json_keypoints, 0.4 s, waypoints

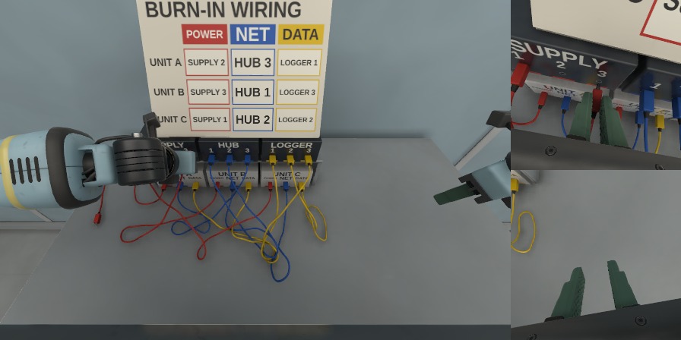R 410 -384 199, 29 10 -95, 34 -94 1, 30. L 547 184 149, 69 0 -73, 0 -100 0, 11. Base. Head 0 48. Camera 165 0 545, 67 0 -74, 0 -100 0
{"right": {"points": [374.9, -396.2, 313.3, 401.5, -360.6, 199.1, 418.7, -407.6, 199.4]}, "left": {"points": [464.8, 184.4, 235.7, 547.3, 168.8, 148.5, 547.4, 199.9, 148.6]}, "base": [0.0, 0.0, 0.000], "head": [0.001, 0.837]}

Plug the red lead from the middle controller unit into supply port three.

{"right": {"points": [375.2, -396.5, 312.9, 401.8, -361.0, 198.7, 419.0, -407.9, 199.0]}, "left": {"points": [474.6, 184.6, 235.9, 557.1, 174.3, 148.8, 557.2, 194.7, 148.9]}, "base": [-0.3, 0.0, 0.000], "head": [-0.009, 0.835]}
